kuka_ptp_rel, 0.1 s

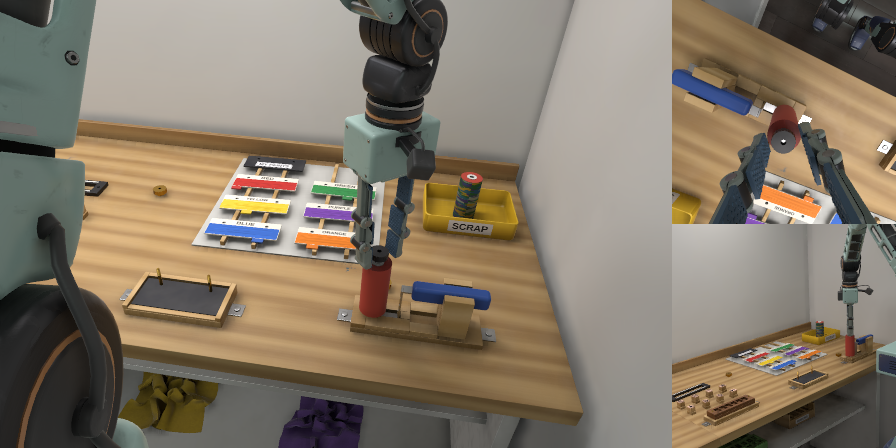R joints -6 32 -34 111 24 45 98, 453 -168 142, 0 -1 -100, -64 77 -1, 37. Torso joints 381. Base. Camera -67 -170 541, 81 10 -58, 15 -99 4

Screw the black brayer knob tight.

PTP_REL {A1 2.37, A2 -0.65, A3 2.88, A4 0.00, A5 -1.95, A6 -0.35, A7 -10.16}
